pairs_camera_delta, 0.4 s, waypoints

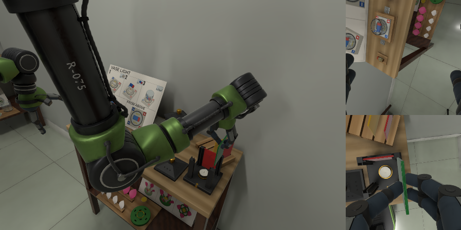R 167 93 660, 19 75 63, 80 25 -54, 0, tips 0 -7 145, 12 9 146, -12 8 146. L -469 0 768, 16 51 85, -39 82 -41, 126, tips 0 75 145, 12 -74 147, -12 -74 147. Camera 1457, 6 -85 -52

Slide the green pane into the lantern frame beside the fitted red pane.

R: position x=-3 y=+16 z=+8 rotation rx=-0.7 ry=-0.1 rz=-1.1 thumb thumb_x=+0 thumb_y=+14 thumb_z=-7 index index_x=+0 index_y=-11 index_z=-5 middle middle_x=+0 middle_y=-12 middle_z=-5 | L: position x=+0 y=+0 z=+0
